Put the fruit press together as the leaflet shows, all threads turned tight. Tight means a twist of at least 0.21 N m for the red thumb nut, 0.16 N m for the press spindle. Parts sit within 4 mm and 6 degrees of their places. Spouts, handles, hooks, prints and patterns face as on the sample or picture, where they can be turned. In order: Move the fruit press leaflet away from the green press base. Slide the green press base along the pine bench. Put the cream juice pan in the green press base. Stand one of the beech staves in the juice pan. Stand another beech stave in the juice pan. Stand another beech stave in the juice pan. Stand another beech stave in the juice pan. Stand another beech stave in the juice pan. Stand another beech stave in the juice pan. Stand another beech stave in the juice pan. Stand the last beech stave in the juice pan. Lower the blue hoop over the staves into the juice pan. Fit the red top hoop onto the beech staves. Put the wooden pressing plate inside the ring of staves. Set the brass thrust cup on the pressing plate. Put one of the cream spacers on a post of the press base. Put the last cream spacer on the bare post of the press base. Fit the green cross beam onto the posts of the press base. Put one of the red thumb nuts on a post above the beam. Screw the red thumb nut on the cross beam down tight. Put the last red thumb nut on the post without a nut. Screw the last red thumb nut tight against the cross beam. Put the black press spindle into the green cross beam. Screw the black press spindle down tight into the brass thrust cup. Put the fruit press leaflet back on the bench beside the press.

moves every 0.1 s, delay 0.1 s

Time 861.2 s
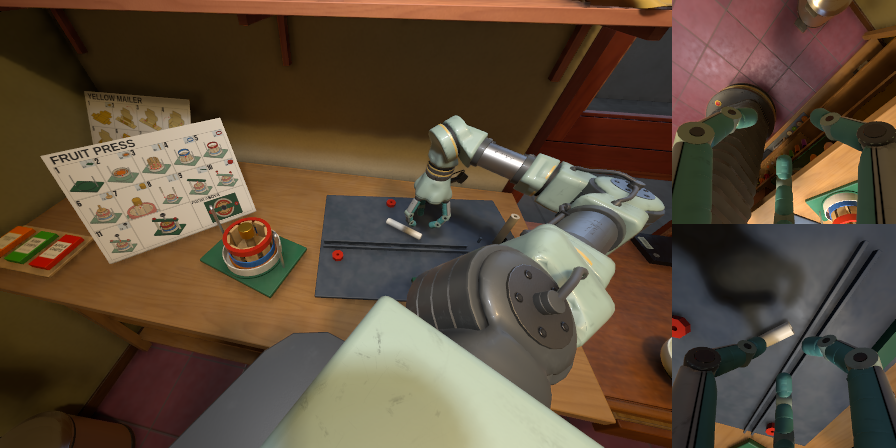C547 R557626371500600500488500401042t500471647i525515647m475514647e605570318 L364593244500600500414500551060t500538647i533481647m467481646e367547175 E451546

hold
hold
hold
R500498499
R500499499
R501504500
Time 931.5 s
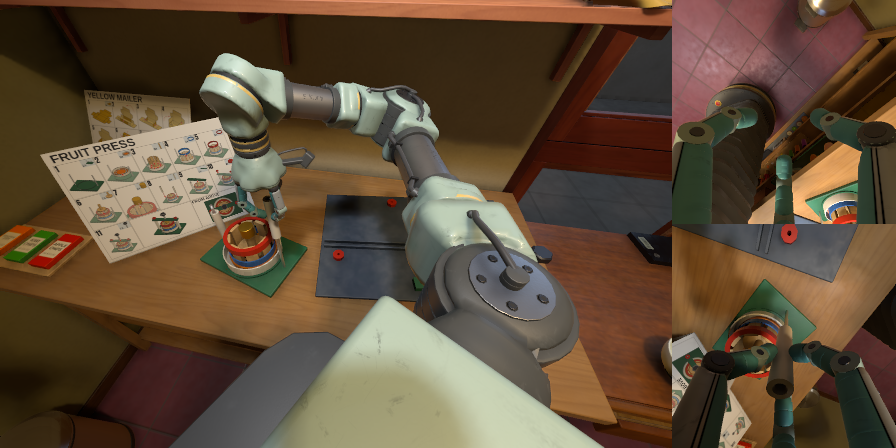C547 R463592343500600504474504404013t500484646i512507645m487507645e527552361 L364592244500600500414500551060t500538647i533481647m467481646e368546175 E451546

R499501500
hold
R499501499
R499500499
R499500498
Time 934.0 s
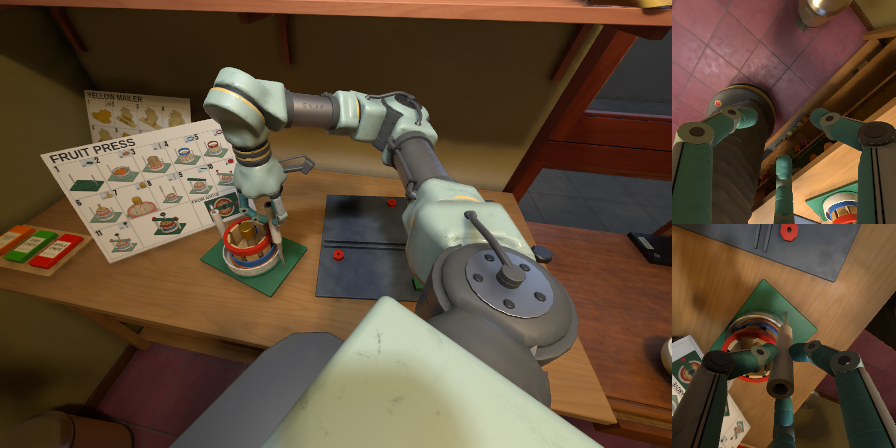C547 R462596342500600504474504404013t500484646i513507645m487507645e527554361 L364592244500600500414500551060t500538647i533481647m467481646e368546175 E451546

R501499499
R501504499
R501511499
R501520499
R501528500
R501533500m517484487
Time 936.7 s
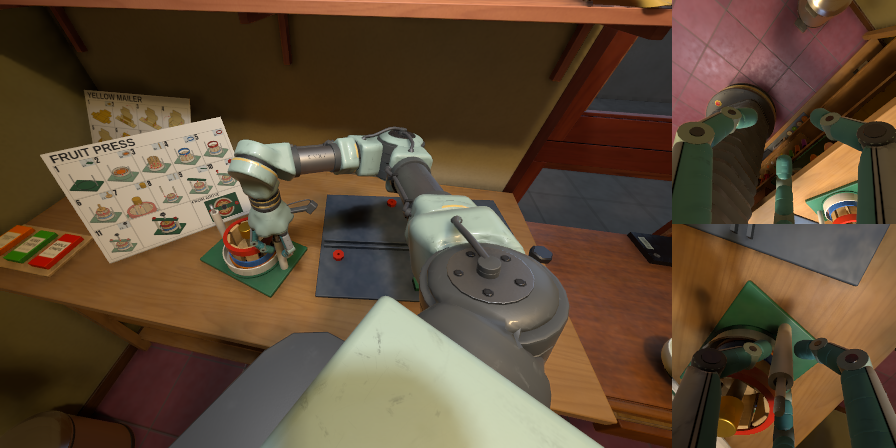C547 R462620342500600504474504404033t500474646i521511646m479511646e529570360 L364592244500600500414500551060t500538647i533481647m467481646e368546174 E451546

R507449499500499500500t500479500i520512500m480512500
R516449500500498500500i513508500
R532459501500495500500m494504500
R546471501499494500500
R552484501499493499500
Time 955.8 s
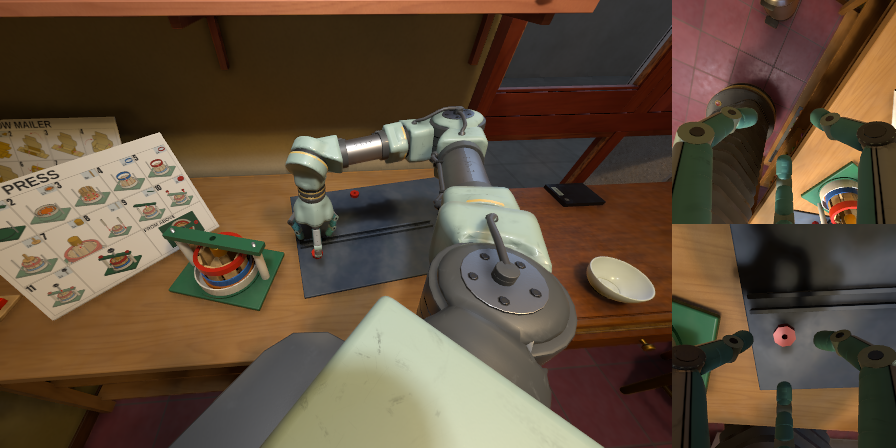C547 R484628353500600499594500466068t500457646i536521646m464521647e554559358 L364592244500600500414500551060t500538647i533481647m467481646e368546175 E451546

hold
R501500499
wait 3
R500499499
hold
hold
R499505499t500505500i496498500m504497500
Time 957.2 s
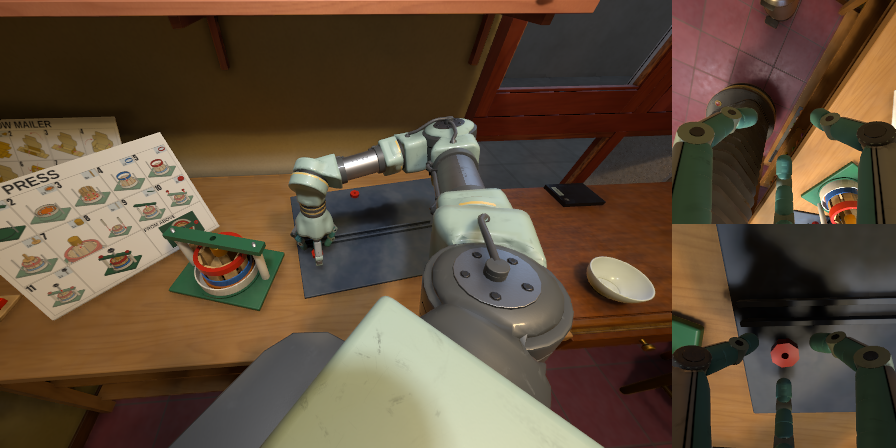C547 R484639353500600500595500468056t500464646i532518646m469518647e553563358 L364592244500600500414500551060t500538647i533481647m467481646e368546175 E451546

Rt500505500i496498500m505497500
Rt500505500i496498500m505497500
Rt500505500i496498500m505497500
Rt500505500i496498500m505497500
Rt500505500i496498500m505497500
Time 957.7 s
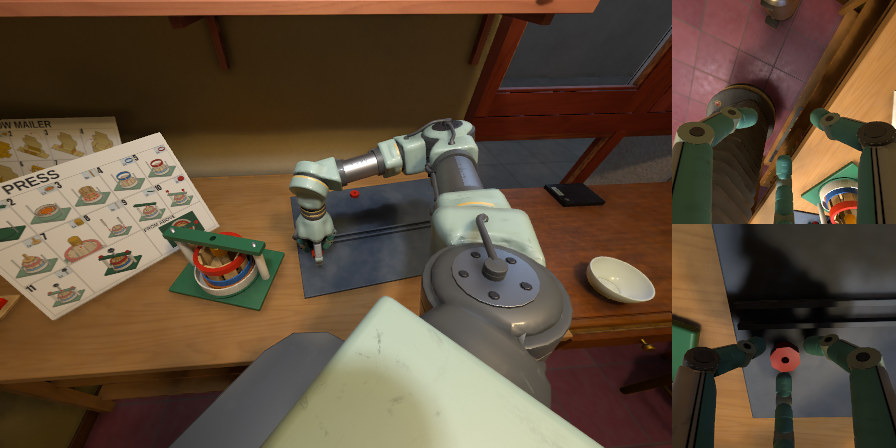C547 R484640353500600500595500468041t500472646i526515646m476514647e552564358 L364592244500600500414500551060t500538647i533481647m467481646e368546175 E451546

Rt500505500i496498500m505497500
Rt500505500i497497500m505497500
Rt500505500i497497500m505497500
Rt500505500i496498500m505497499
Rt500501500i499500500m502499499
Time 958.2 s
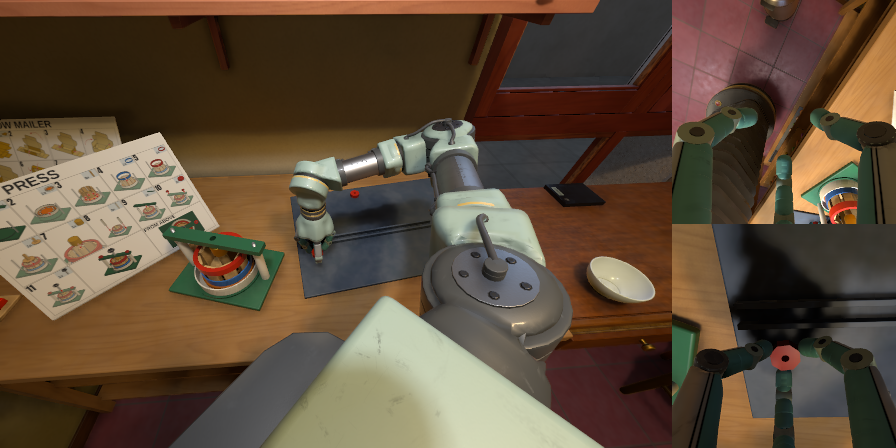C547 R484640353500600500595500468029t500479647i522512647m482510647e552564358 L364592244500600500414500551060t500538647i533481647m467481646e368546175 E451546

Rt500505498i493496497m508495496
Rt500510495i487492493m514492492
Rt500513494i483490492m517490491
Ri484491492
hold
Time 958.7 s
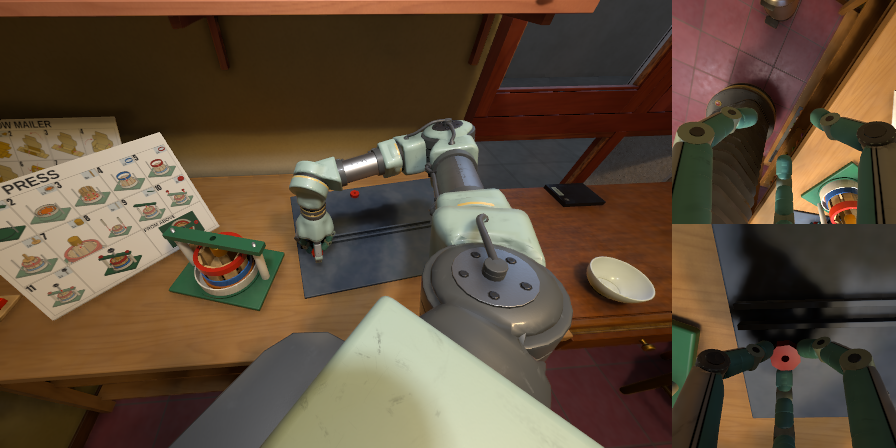C547 R484640353500600500595500468025t500480646i520511646m484510646e552564358 L364592244500600500414500551060t500538647i533481647m467481646e368546174 E451546

Ri485492493
Rm515490492
R501497499
R501491499
R501483499
R496473499500496500500
R488465499500491500500
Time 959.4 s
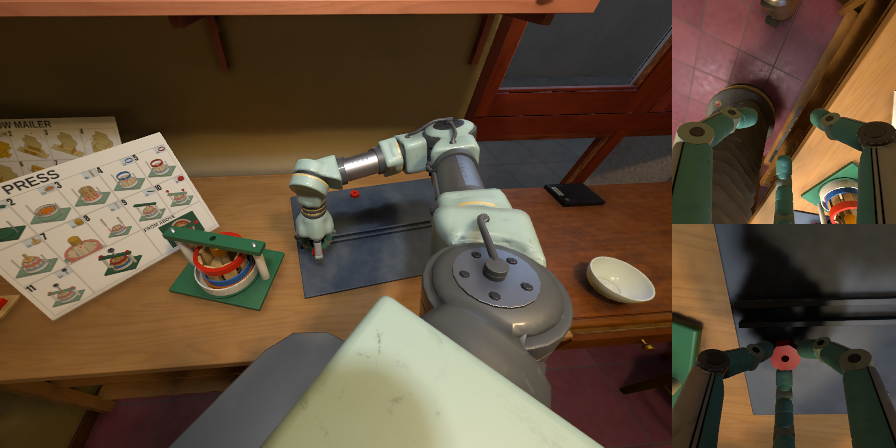C547 R484638353500600500595500468025t500480646i520512646m484510646e553563358 L364592244500600500414500551060t500538647i533481647m467481646e368546174 E451546

R475461501500481500500
R462460503500472500500
R451459506500463500500
R443456506500458500500
R438455505500454500500
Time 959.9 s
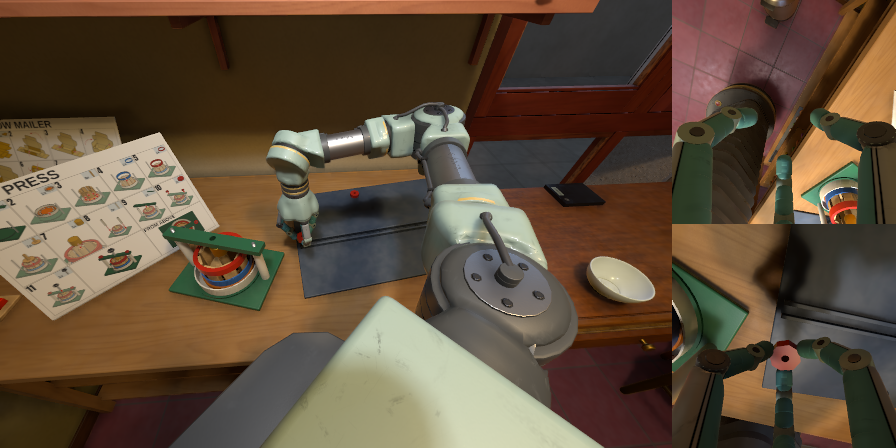C547 R473623354500600500600500496025t500480646i520512646m484510646e543557360 L364592244500600500414500551060t500538647i533481647m467481646e368546175 E451546

R435455503500451500500
R433459499501448500500
R431463494501446500500
R430468489501444501500
R429473485500443501500
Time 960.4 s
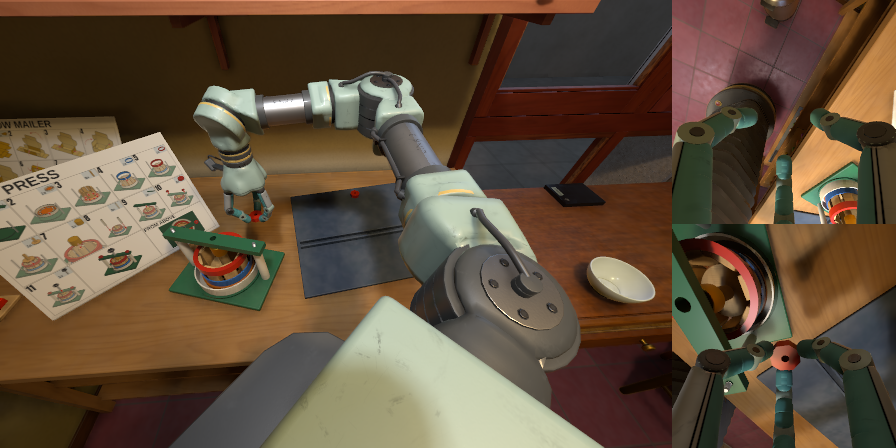C547 R445605355501600500578500563025t500480646i520512646m484510646e516544360 L364592244500600500414500551060t500538647i533481647m467481646e368546174 E451546

R430477482500443501500
R432481480500445500500
R439484481500451501500
R447489484500457501500
R458498488500465501500
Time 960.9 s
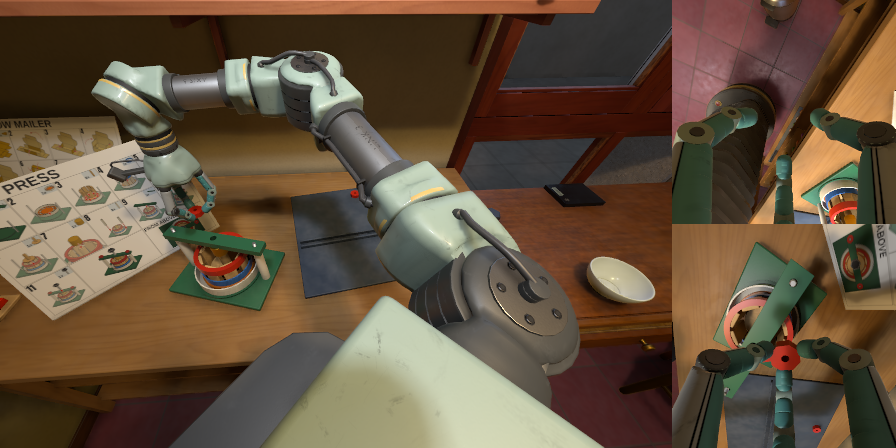C547 R416596348501600500509500600025t500480646i520512646m484510646e487535348 L364592244500600500414500551060t500538647i533481647m467481646e369546174 E451546

R467509492501472501500
R480517496501482501500t500512494i486491493m514490492
R491519499
R499514501500497500500
R502507500500499500500
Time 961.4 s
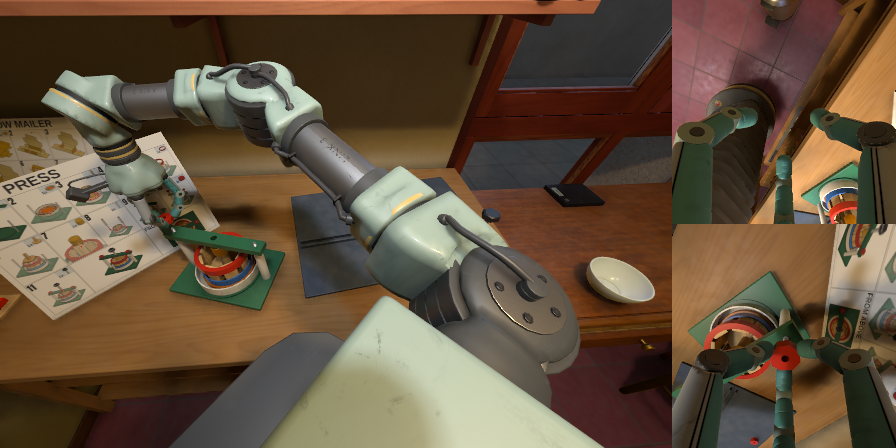C547 R402600345500600500472500596025t500480646i520511646m484510646e473537340 L364592244500600500414500551060t500538647i533481647m467481646e369546175 E451546

hold
hold
hold
hold
hold
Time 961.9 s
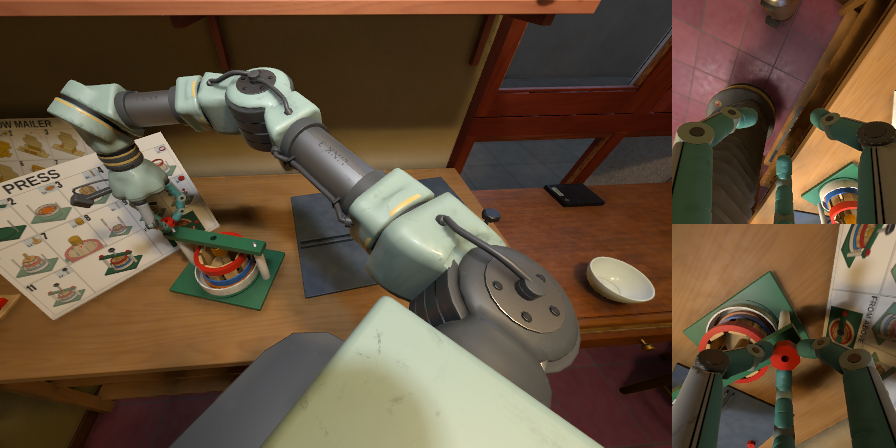C547 R402602345500600500471500596025t500480646i520511646m484509646e473539340 L364592244500600500414500551060t500538647i533481647m467481646e369546174 E451546

hold
R503499501
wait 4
R503501500499500500500
R504502500
R504504500
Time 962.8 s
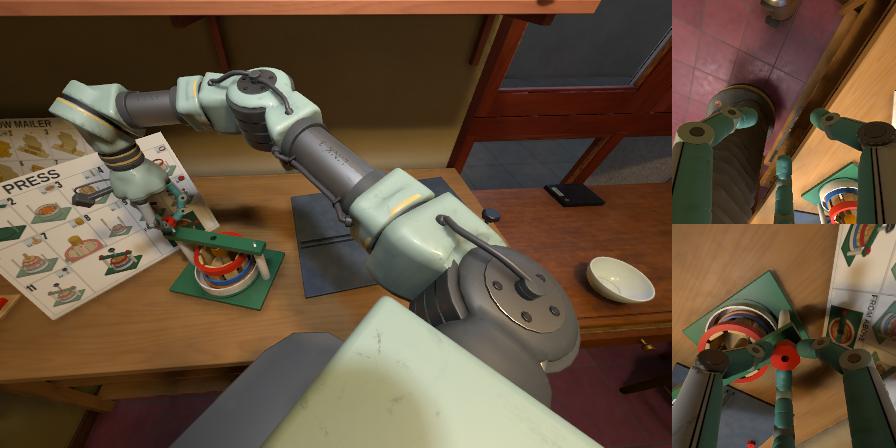C547 R402602345500600500471500596025t500480646i520511646m484509646e473539340 L364592244500600500414500551060t500538647i533481647m467481646e369546174 E451546

R503505500499500500500
R503505500m513489492
R502505500
R502504500
R502505500
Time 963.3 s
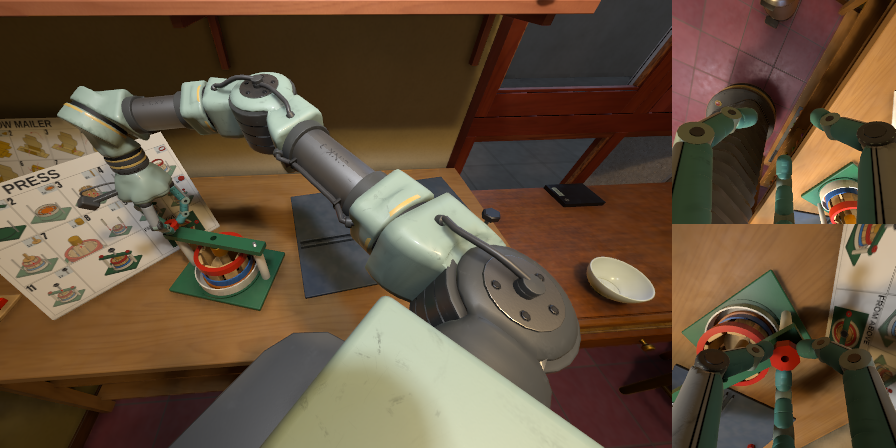C547 R403604346501600499471501596025t500480646i520511645m483509646e473540340 L364592244500600500414500551060t500538647i533481647m467481646e369546174 E451546

R502505500
R502499500
hold
Rt500513494i488492494m514491492
hold
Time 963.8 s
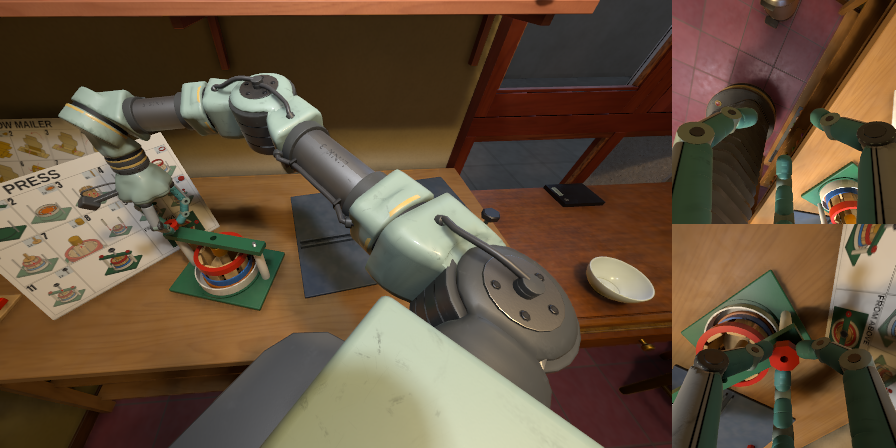C547 R402604346500600499471501596025t500479646i519511645m483508646e473540341 L364592244500600500414500551060t500538647i533481647m467481646e369546175 E451546

hold
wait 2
R503500500
R503501501
hold
R502500501
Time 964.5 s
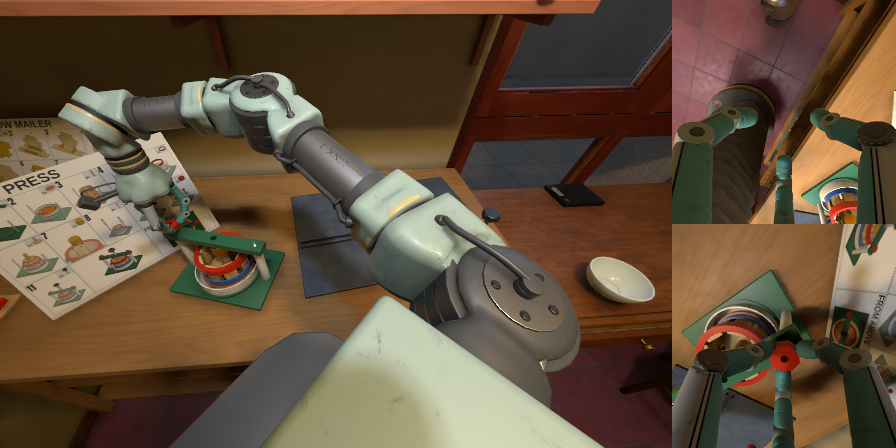C547 R403604346501600499471501596025t500479646i520511645m483509646e473540341 L364592244500600500414500551060t500538647i533481647m467481646e369546175 E451546

R501500501
hold
R500500500
hold
R501500498i488491495m514491493
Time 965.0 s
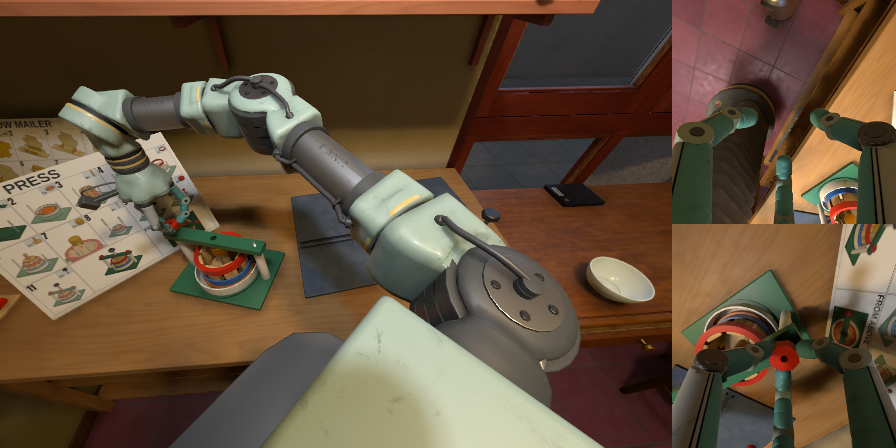C547 R402604346501600499471502596025t500479646i520511645m483509646e473540340 L364592244500600500414500551060t500538647i533481647m467481646e369546175 E451546

hold
R503499498
R504499498
hold
R505500499t500514494i486491493m512489493
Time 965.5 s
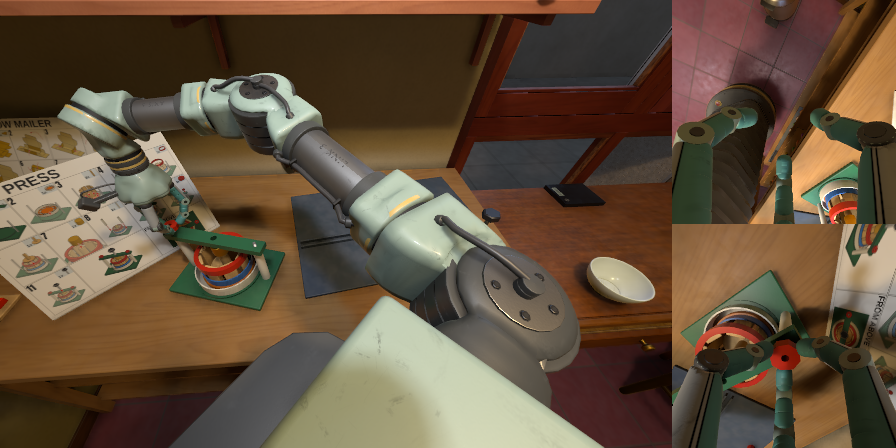C547 R403605345501600499471501596026t500480646i521511646m484510646e473540340 L364592244500600500414500551060t500538647i533481647m467481646e369546174 E451546

R505500500
R505501500
R504501501
R504501502
R503501502
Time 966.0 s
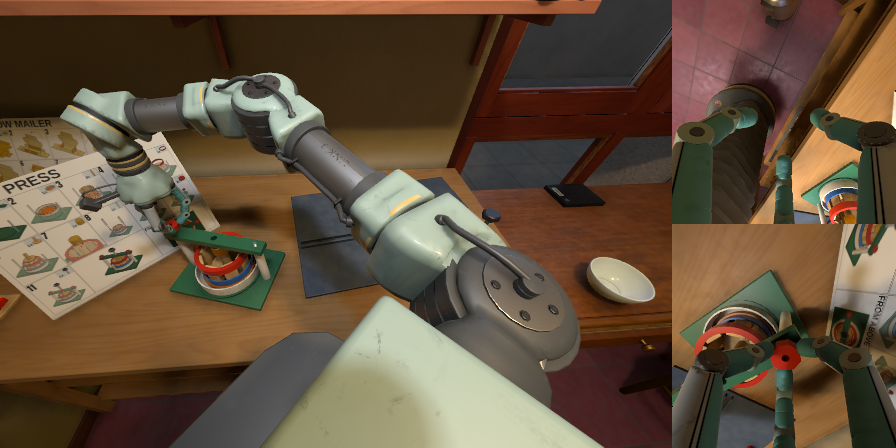C547 R403605346500600499471501596025t500480646i521511646m484510646e474540341 L364592244500600500414500551060t500538647i533481647m467481646e369546174 E451546

R502501502t500513494i485492493
R501500502
R501500501
R501500500
R501500499
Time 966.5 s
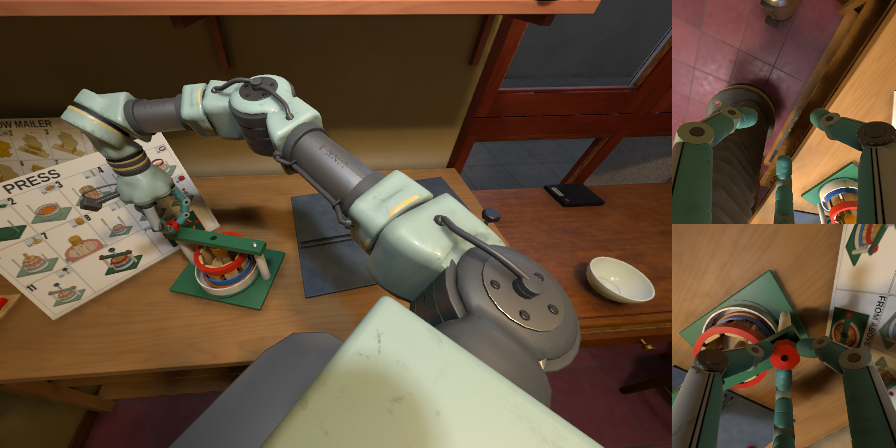C547 R402605346501600499471502596025t500479646i521511646m484509646e473541340 L364592244500600500414500551060t500538647i533481647m467481646e369546175 E451546

R502501499
R504500499
hold
hold
hold
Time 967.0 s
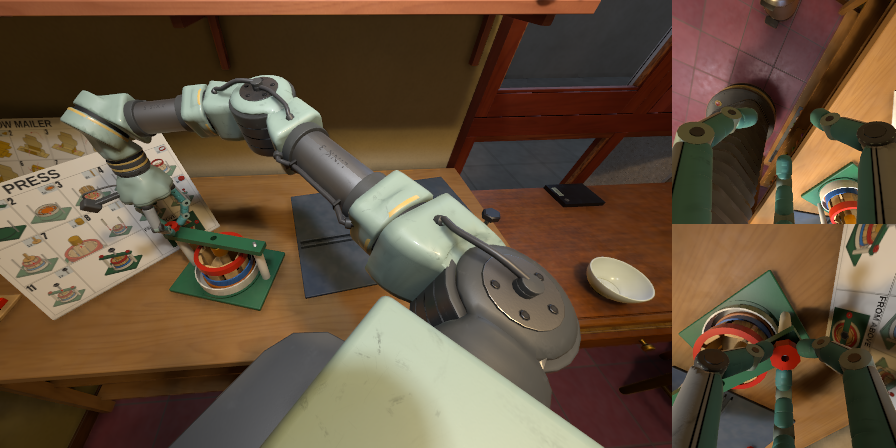C547 R402606346501600499471501596025t500479646i520511646m484509646e473541340 L364592244500600500414500551060t500538647i533481647m467481646e369546175 E451546

hold
R504500499500509500500
R503500499500527499500m511488493
R503500499500543499500
R503501498500553499500
R503501498500555500500
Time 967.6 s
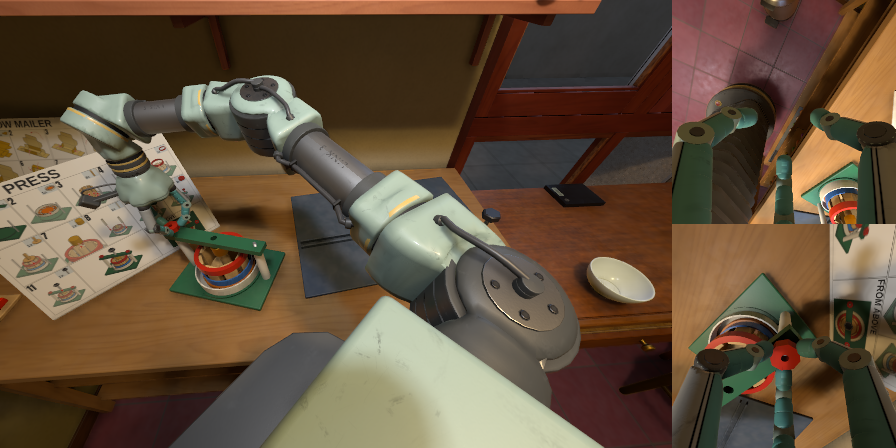C547 R403606346501600499494501600025t500479646i521511646m484509646e473541340 L364592244500600500414500551060t500538647i533481647m467481646e369546174 E451546

R503501498500556500500
R503501499500556499500
R502501499500556499500
R502501499500556499500
R502500499500556499500
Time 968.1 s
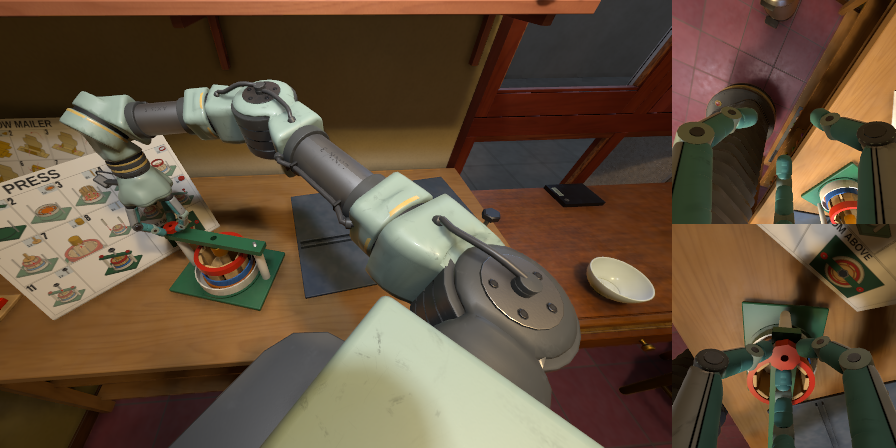C547 R402606345501600499567500574025t500479646i520511646m484508646e473543341 L364592244500600500414500551060t500538647i533481647m467481646e369546175 E451546

R502500499500557499500
R502501499500557499500
R502501500500556499500
R502501500500556499500
R501500500500556499500
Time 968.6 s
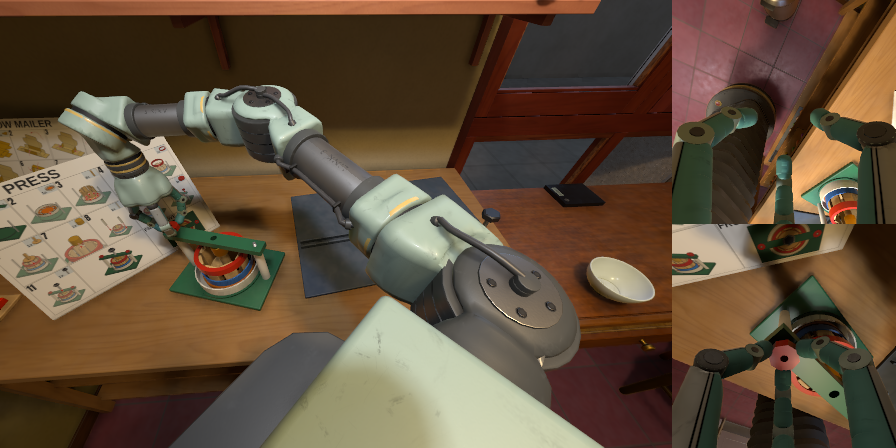C547 R402606345501600499600499502025t500479646i520511645m483508646e473544341 L364592244500600500414500551060t500538647i533481647m467481646e369546175 E451546

R501501500500556499500
R502501500500556499500
R502500501501556499500
R502500501501556499500
R502501501500556499500i488492494m514490492
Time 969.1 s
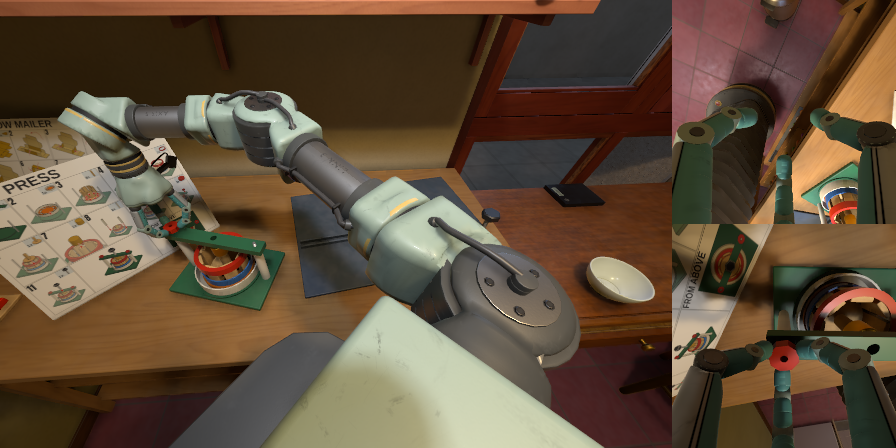C547 R402606345501600499570499429025t500479646i519511645m483508646e472546341 L364592244500600500414500551060t500538647i533481647m467481646e369546175 E451546

R502501501500556499500
R502500501500556499500
R502500502500556499500
R503500502500556499500
R503500502500555499500
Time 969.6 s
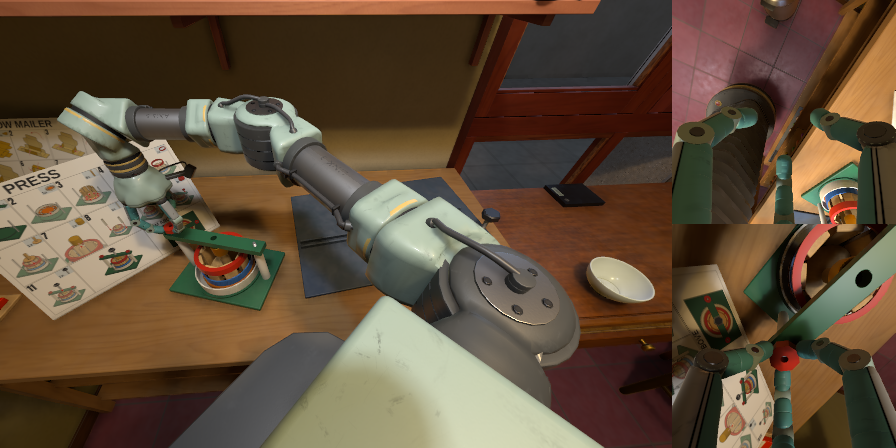C547 R401606346501600499497499400025t500479646i519511646m483508646e472548341 L364592244500600500414500551060t500538647i533481647m467481646e369546175 E451546

R504501502500555499500i488490494m514490492
R504500501501555499500
R504500501501556499500
R504500501500556499500
R504500501500556499500
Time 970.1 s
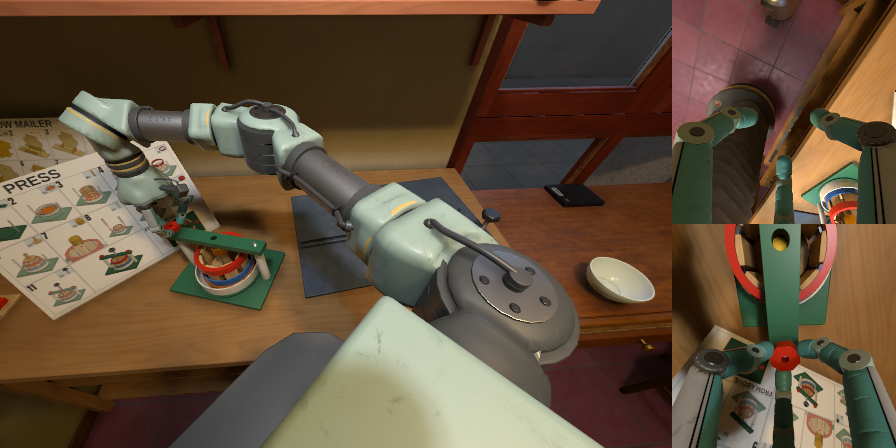C547 R402606346501600499426500433025t500480646i520512646m483509646e472550341 L364592244500600500414500551060t500538647i533481647m467481646e369546175 E451546

R505500501500556499500
R505500501500556499500
R505501500500555499500
R505500500500555499500
R505500500501555499500
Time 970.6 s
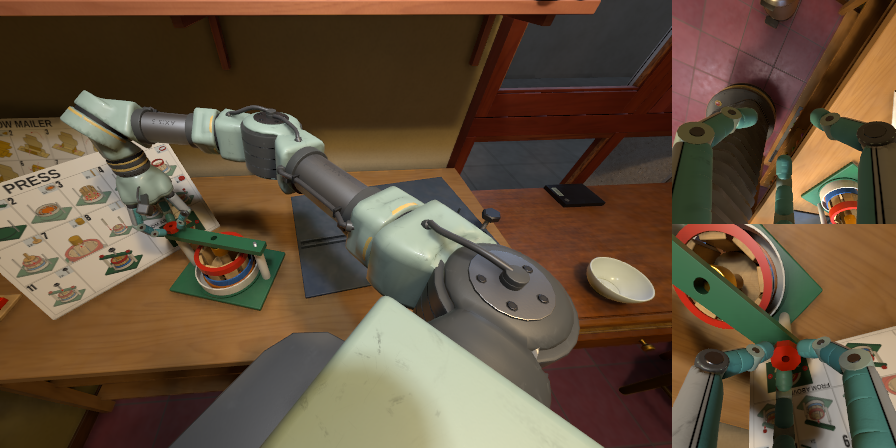C547 R402606346501600499400501508025t500480646i520511646m484510646e473553341 L365592244500600500414500551060t500538647i533481647m467481646e369546175 E451546

R504501500501546499500
R504501500500529500500i485490493m512488493
hold
hold
hold
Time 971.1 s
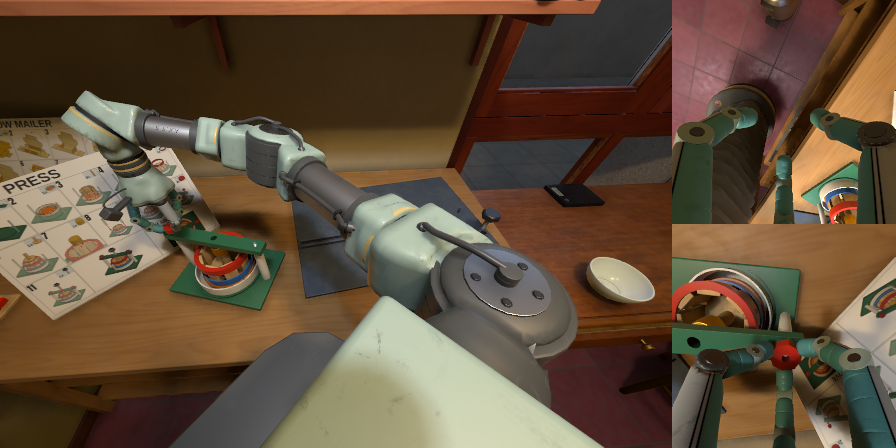C547 R402606346500600499421501561025t500480646i521511646m484510646e472558341 L365592244500600500414500551060t500538647i533481647m467481646e369546175 E451546

hold
R502499500500500500500
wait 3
R502499500500500500500m511487493
hold
hold
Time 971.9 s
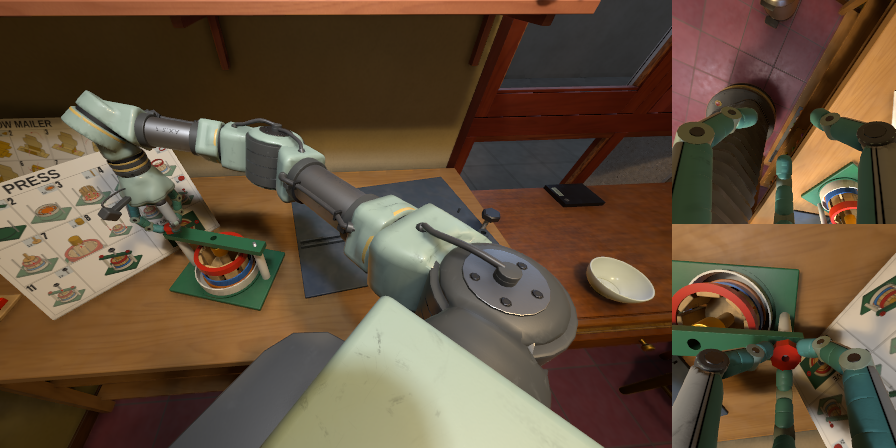C547 R402606346500600499421501562025t500480646i521511646m484509646e472559341 L364592244500600500414500551060t500538647i533481647m467481646e369546175 E451546

hold
R503500500t500509496i489494495m508492496
R504500500500499500500t500503499i497498499m502498499
R504499499501499500500t500499500i501500500m499500500
R504498498501496500500t500498500i502501500m498501500
R503498498501478500500t500496500i502501500m497501500e496501497
R502498498501457500500t500496500i503501500m496501500
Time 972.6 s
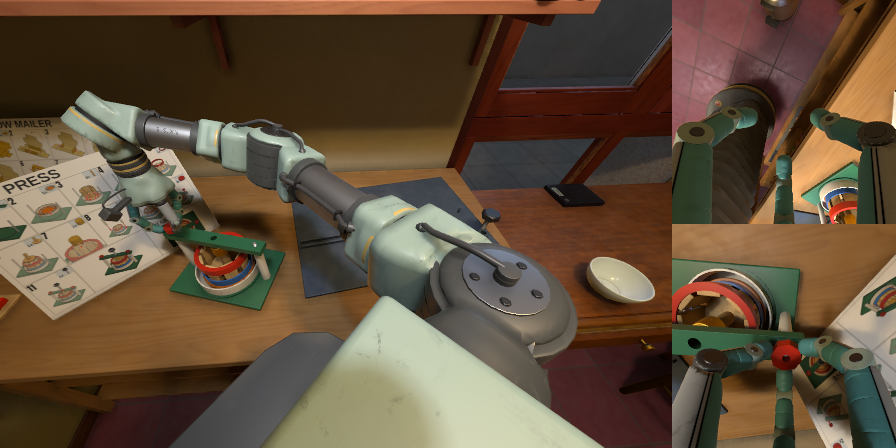C547 R402606346500600500421500561029t500478646i523513647m483511647e472559341 L364592244500600500414500551060t500538647i533481647m467481646e369546175 E451546

R502498499500440500500
R501498499500434500500t500498500m496502500
R502498500500432500500t500498500i499500500m497502500
R501498500500432500500m497502500
R502499500499432500500
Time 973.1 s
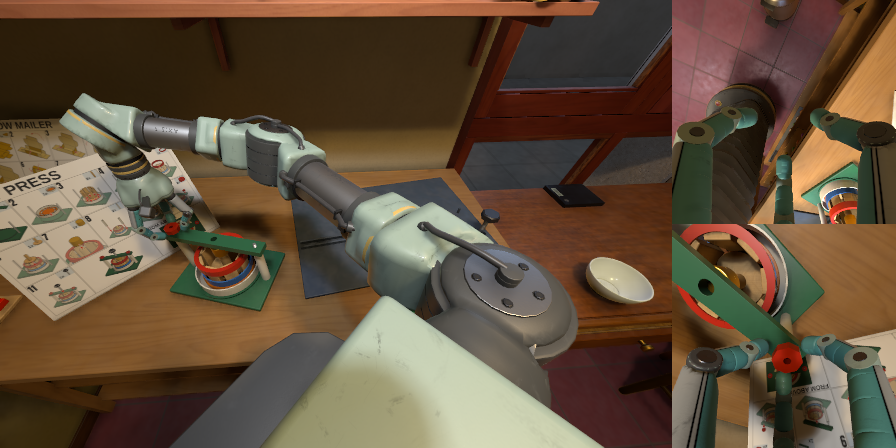C547 R402606345501600500401501488038t500474646i525514647m478513647e472557341 L364593244500600500414500551060t500538647i533481647m467481646e369546174 E451546

R502499500499433500500
R502499500499433500500t500499501
R502498500500432501500
R502498500500432500500i500501500
R502498500500432500500
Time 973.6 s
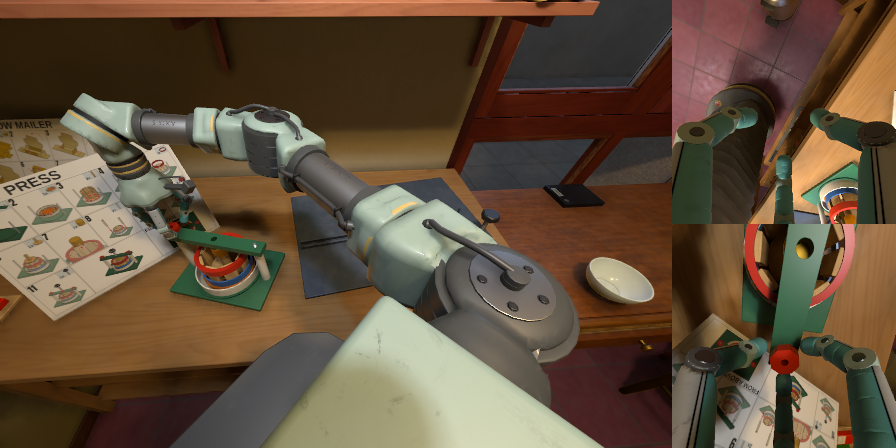C547 R402606345501600500456500410039t500472647i524513646m476514647e473552341 L364593244500600500414500551060t500538647i533481647m467481646e369546174 E451546

R502498500500432500500
R502499499500432500500e496496497
R502499499500432500500
R502499499499433500500
R502498500499433500500
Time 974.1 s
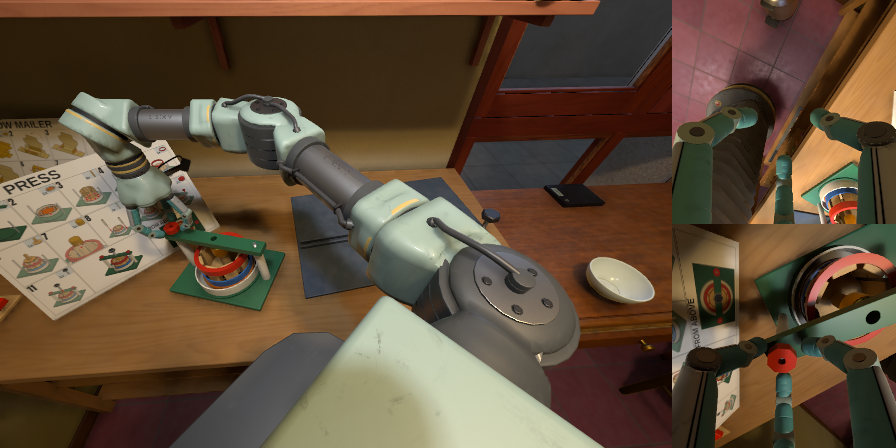C547 R402606346501600501551500414040t500472647i524514647m476514647e473548341 L364592244500600500414500551060t500538647i533481647m467481646e369546174 E451546

R502498500499432501500
R502499500500432501500
R502499500500432501500
R502498500500432500500
R502499500500432500500
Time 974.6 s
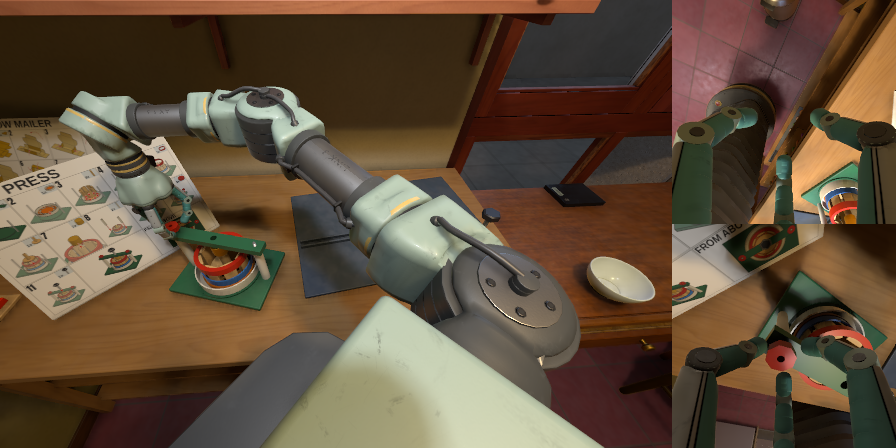C547 R402606345500600500600500495040t500472647i524514647m476514647e473544341 L364592244500600500414500551060t500538647i533481647m467481646e369545174 E451546

R502499500500432500500
R502499500500433500500
R502498499500433500500
R502498499500432500500
R502499499499432500500
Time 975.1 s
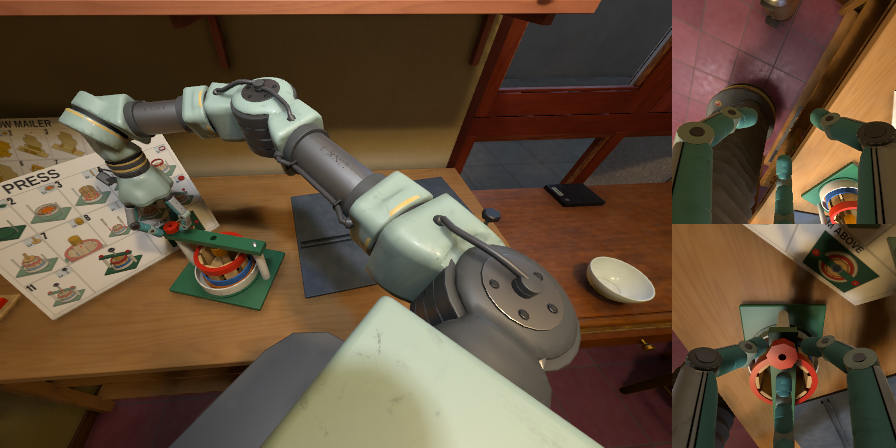C547 R403605346501600500559499580040t500472647i524514647m476514647e473541341 L364592244500600500414500551060t500538647i533481647m467481646e369546174 E451546

R502499500499432500500
R502499500500432500500
R502499500500436500500e498503498
R502499499500454500500
R502499500
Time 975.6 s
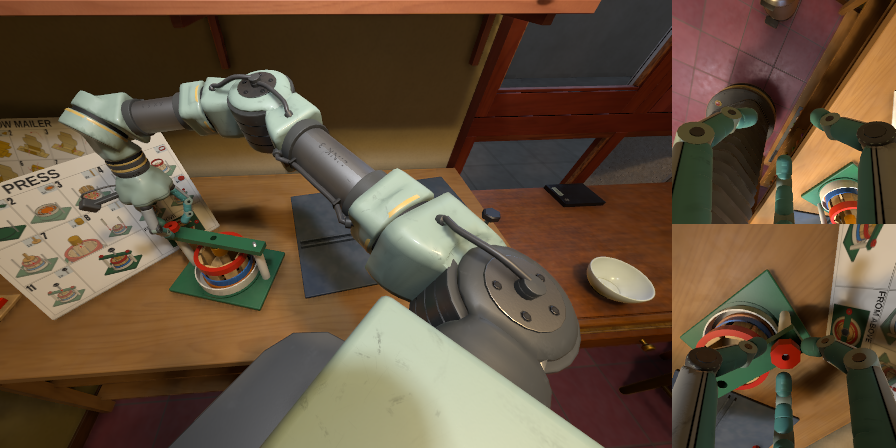C547 R403605346501600500466500594040t500472647i524514647m476514647e473539340 L364592244500600500414500551060t500538647i533481647m467481646e369546174 E451546

hold
hold
hold
R501498499t500505500i497498500m504498500
Rt500506500i491494500m509495500
R501498499t500506500m506497500
